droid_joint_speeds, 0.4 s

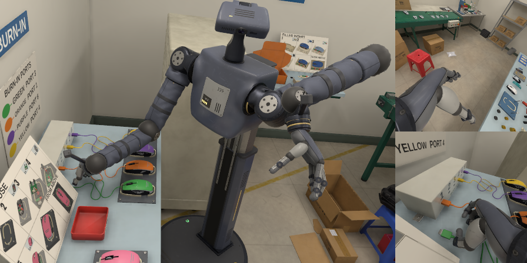R joints 26 1 -18 71 -34 -111 144, 544 -284 24, 35 -28 -89, -62 -78 0, 17, tips 17 25 107, 17 70 108, 6 43 74, -10 40 66, -21 39 59. L joints 36 145 -26 142 83 -65 167, 339 487 466, 74 11 -66, 35 -90 24, 96, tips 15 12 123, 21 -106 124, 4 -106 125, -13 -107 122, -28 -104 102. Torso joints 770. Base. Camera 1020 749 991, -63 -56 -53, -72 68 14

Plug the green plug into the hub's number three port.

[0.03, -0.01, 0.00, -0.06, 0.00, 0.02, 0.01, 0.83, 0.000, 0.000, 0.000, 0.000, 0.000, 0.000, 0.000, 0.000, 0.000, 0.000, 0.000, 0.000, 0.000, 0.000, 0.000, 0.00, 0.00, 0.00, 0.00, 0.00, 0.00, 0.00, 0.00, 0.000, 0.000, 0.000, 0.000, 0.000, 0.000, 0.000, 0.000, 0.000, 0.000, 0.000, 0.000, 0.000, 0.000, 0.000, 0.000, 0.000, 0.000, 0.000]
